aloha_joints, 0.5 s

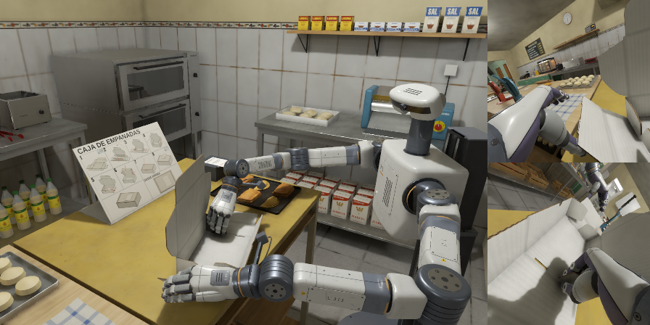R joints 82 8 -73 55 93 -57 -45, 687 78 898, 23 8 -97, 13 99 11, 0, tips 15 35 123, 22 47 125, 5 47 125, -12 46 121, -27 48 109. L joints 80 69 -76 76 90 -22 19, 719 460 986, 54 -33 -78, -84 -20 -50, 96, tips 15 11 123, 21 -102 125, 4 -104 125, -13 -105 122, -28 -103 103. Torso joints 580. Base. Camera 574 1088 1568, 3 -92 -38, -100 -4 1
[1.395, 1.201, -1.328, 1.329, 1.579, -0.393, 0.331, 1.00, 0.015, 0.011, 0.123, 0.021, -0.102, 0.125, 0.004, -0.104, 0.125, -0.013, -0.105, 0.122, -0.028, -0.103, 0.103, 1.424, 0.138, -1.267, 0.965, 1.623, -1.003, -0.791, 0.00, 0.015, 0.035, 0.123, 0.022, 0.047, 0.125, 0.005, 0.047, 0.125, -0.012, 0.046, 0.121, -0.027, 0.048, 0.109, 0.580, 0.000, 0.000, 0.000]

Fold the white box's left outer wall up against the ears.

[1.645, 0.992, -1.422, 1.290, 1.144, -0.967, 0.581, 1.00, 0.016, 0.010, 0.124, 0.021, -0.104, 0.125, 0.004, -0.104, 0.125, -0.013, -0.105, 0.122, -0.028, -0.103, 0.103, 1.406, 0.127, -1.273, 0.944, 1.624, -0.999, -0.809, 0.00, 0.018, 0.060, 0.112, 0.019, 0.032, 0.117, 0.005, 0.040, 0.121, -0.012, 0.044, 0.120, -0.027, 0.048, 0.109, 0.579, 0.000, 0.000, 0.000]
